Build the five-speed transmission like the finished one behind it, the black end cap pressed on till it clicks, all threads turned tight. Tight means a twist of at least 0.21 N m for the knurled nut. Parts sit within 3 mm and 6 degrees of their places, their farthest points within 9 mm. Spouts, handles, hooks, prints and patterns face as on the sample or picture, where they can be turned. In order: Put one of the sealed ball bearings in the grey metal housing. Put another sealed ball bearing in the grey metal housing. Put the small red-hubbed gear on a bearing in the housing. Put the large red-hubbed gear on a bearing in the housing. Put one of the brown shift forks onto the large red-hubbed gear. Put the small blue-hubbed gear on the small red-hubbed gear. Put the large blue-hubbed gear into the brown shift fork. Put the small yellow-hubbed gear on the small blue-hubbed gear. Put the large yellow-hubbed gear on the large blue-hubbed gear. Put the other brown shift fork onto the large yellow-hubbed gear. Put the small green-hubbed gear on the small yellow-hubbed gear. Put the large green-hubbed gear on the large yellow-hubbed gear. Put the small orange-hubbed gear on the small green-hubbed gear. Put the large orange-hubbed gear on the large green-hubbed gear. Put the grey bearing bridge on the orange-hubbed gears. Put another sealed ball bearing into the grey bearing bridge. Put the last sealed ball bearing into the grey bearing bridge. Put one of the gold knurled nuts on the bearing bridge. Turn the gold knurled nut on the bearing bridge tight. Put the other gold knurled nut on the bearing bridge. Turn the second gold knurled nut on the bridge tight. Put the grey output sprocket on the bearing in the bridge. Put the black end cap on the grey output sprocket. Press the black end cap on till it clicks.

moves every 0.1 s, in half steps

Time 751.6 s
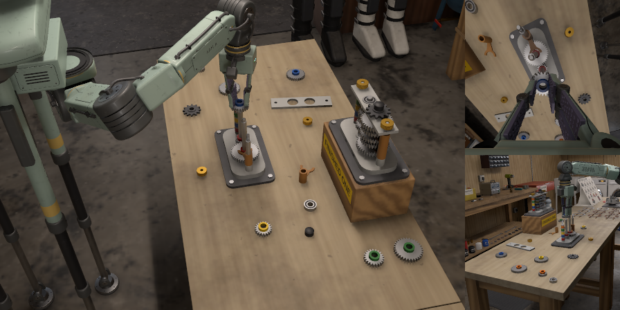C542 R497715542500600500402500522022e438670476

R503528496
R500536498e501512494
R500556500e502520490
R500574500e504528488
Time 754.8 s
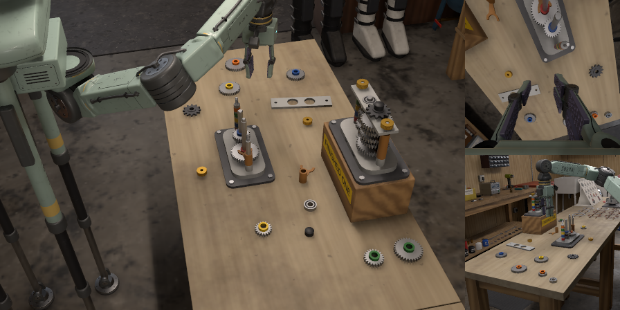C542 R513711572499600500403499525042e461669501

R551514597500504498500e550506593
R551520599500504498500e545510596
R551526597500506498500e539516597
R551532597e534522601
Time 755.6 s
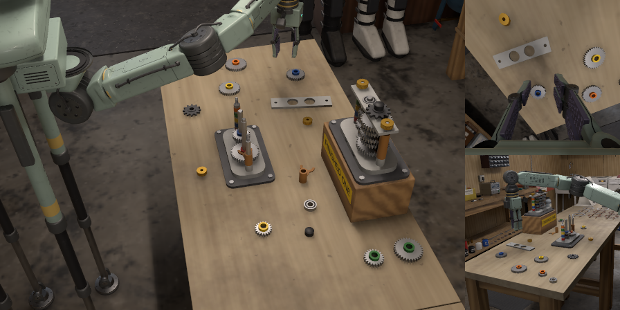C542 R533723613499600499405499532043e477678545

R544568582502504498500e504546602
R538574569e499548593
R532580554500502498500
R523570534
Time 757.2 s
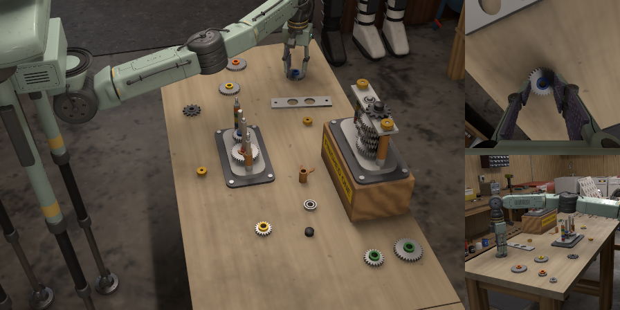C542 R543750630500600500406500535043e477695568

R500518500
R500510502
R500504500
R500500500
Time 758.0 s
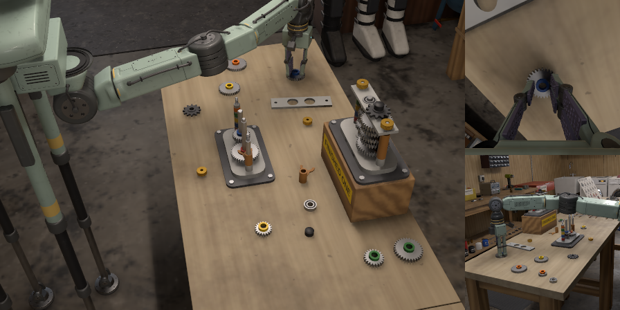C542 R543752630500600500406500535025e477696568

hold
hold
hold
hold
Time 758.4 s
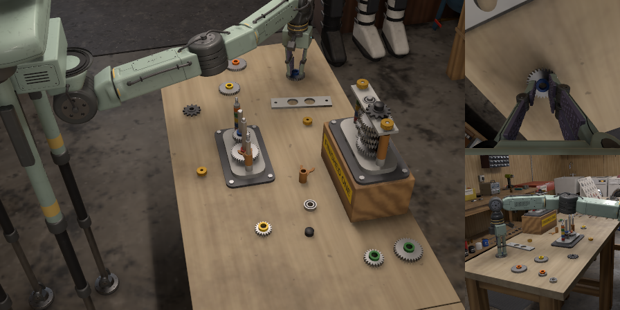C542 R543752630500600500406500535022e477696568

R500498500
R500488500
R498472498
R494444489
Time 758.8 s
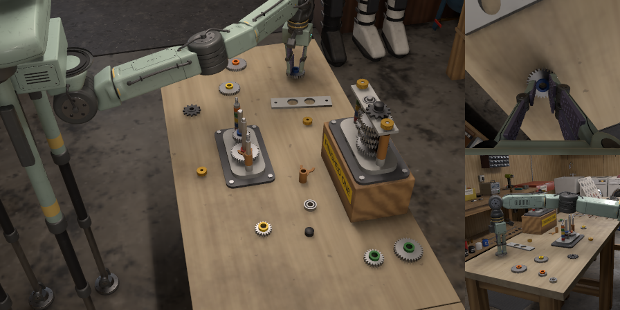C542 R542748630500600500406500535022e477695568

R490422476e499454471
R483412457500498500500e501442443
R475414439e501444421
R469420426e497448404
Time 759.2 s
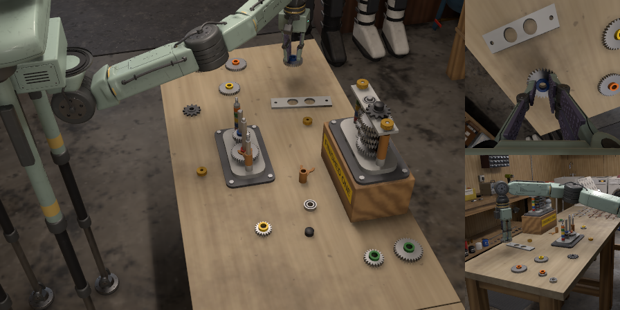C542 R538731620501600500406501534022e477684557

R464428419500498502500e493454402
R463436413e488458401
R462444411500498502500e481464402
R460452409500498502500e477468403
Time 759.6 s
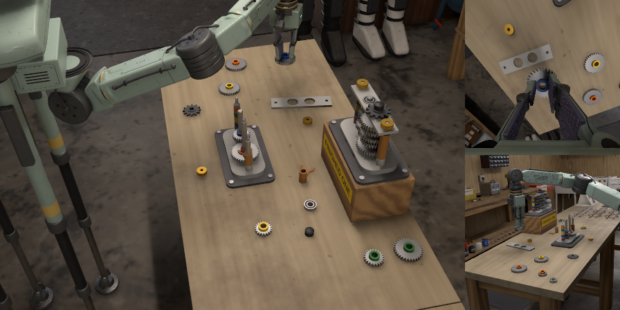C542 R531718602501600500405501532022e475675535

R460454407500496502500e471470404
R459460404e467476406
R457464402500498502500e460478407
R457468402500498502500e456482410
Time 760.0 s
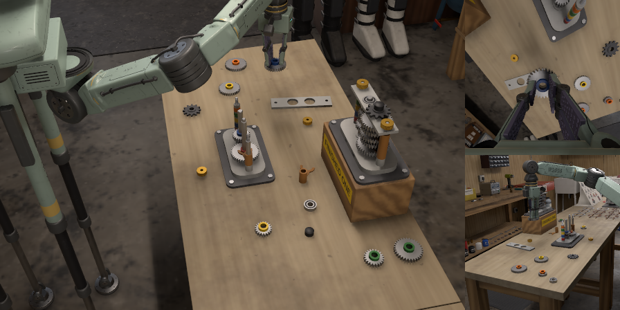C542 R522710582501600500405501531022e468669515

R457472400500498502500e451486413
R457478400500498502500e449492415
R458480396500496502500e445496416
R458482398e442500420
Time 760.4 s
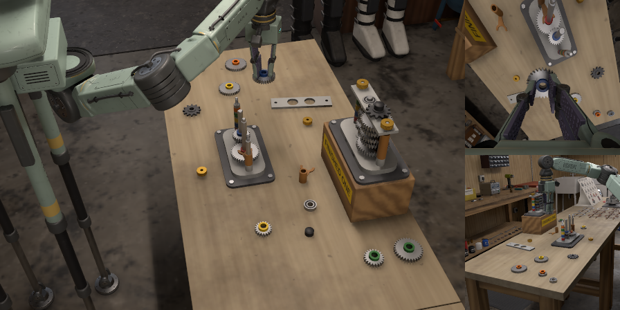C542 R513705561501600500404501528022e457667496

R456488398e437504423
R454494395500498502500e433508424
R456502396e432514428
R462512407e437520437
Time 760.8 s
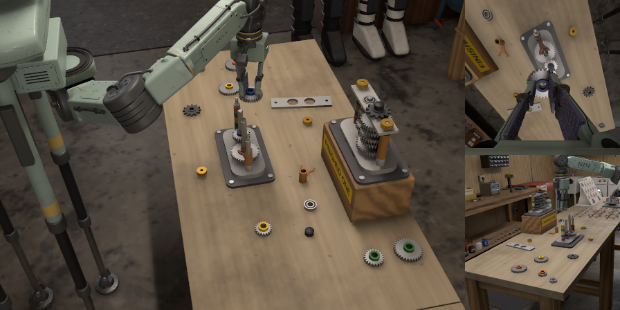C542 R503705539500600500404500528022e443669480

R468524422e446526447
R478528448500498500500e463524464
R488522474e481514481
R496512489
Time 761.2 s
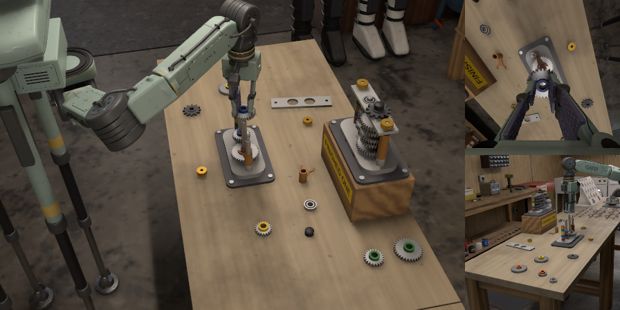C542 R499710530500600500404500527022e434673472

R501504496
hold
hold
R500508502
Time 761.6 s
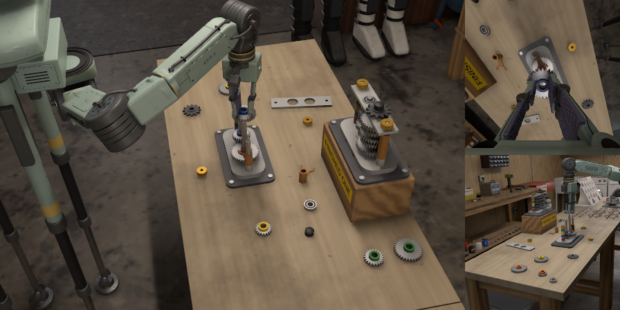C542 R500711529500600500404500527022e434674472

R498518502
R498524502
R500526500
R500532500
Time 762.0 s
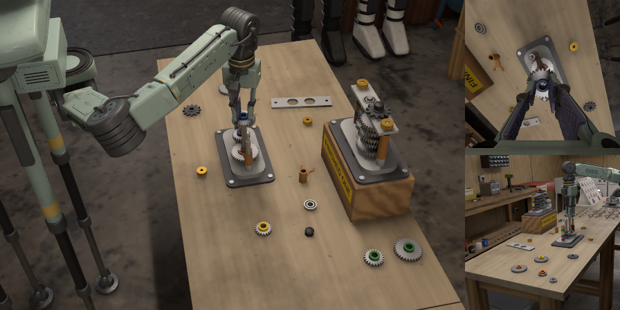C542 R499716530500600500404500527022e434676471

R500542500e501516494
R500558500e498522489
R500574500e500532488
R500580500e502538488
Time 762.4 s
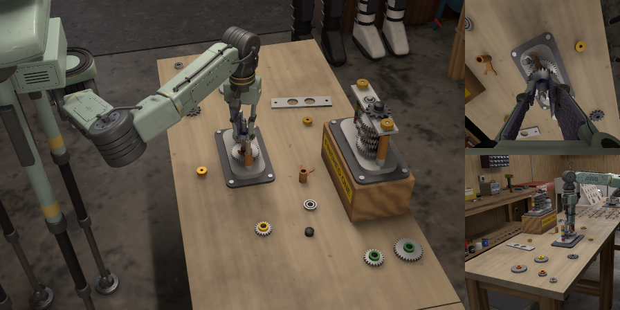C542 R499730530500600500404500527022e434681469

R500572500e502534490
R498550500
R500526500
R500510500
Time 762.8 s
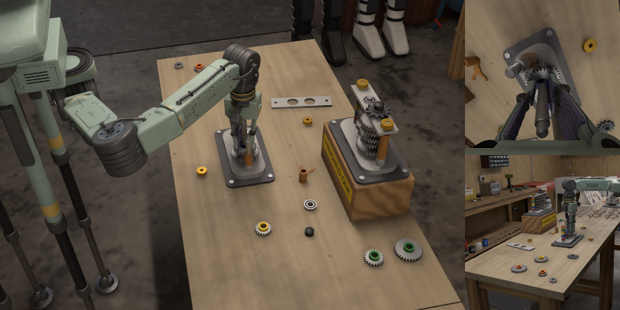C542 R499739530500600500404500527022e435687467

R500504500
hold
hold
R500500500500500500510
R500500500500500500509
